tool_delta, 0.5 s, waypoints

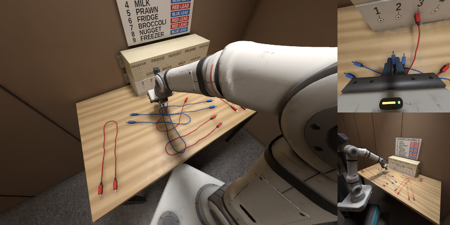R -61 431 430, -25 86 45, 89 1 46, 11. Base. Head 26 52. Camera 491, 0 78 62, 100 0 0

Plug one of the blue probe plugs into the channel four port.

R539609481503506495489 B500500500 E500500
